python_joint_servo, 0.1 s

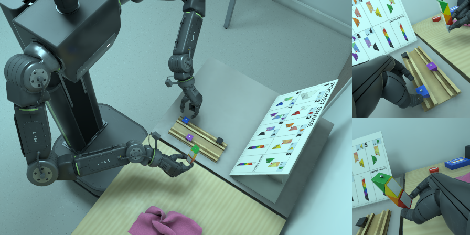R joints 20 34 -52 104 -14 -35 121, 536 -45 91, 39 76 -53, 91 -41 8, 10, tips 12 23 104, 13 54 105, 5 38 53, -9 36 47, -18 35 43. L joints 51 59 -91 124 13 -48 99, 423 130 64, 0 -39 -92, -100 0 0, 20, tips 12 -17 105, 13 -62 105, 5 -37 62, -8 -34 56, -18 -33 50. Torso joints 776. Base. Camera 700 -488 1292, -22 41 -88, 83 55 5
right.servo_j([0.354, 0.586, -0.916, 1.821, -0.243, -0.612, 2.115])
right.gripper.move(0.010)
right.move_thumb(0.012, 0.023, 0.104)
right.move_index(0.013, 0.054, 0.105)
right.move_middle(0.005, 0.038, 0.053)
right.move_ring(-0.009, 0.036, 0.047)
right.move_little(-0.018, 0.035, 0.043)
left.servo_j([0.893, 1.037, -1.594, 2.171, 0.232, -0.831, 1.730])
left.gripper.move(0.020)
left.move_thumb(0.012, -0.017, 0.105)
left.move_index(0.013, -0.062, 0.105)
left.move_middle(0.005, -0.037, 0.062)
left.move_ring(-0.008, -0.034, 0.056)
left.move_little(-0.018, -0.033, 0.050)
torso.move(0.776)
base.move(0.000, 0.000, 0.000)

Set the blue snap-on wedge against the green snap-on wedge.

right.gripper.move(0.000)
right.move_thumb(0.014, 0.037, 0.100)
right.move_index(0.015, 0.040, 0.101)
right.move_ring(-0.009, 0.035, 0.047)
left.servo_j([0.858, 0.998, -1.594, 2.120, 0.196, -0.807, 1.752])
left.move_thumb(0.012, -0.016, 0.105)
left.move_middle(0.005, -0.036, 0.063)
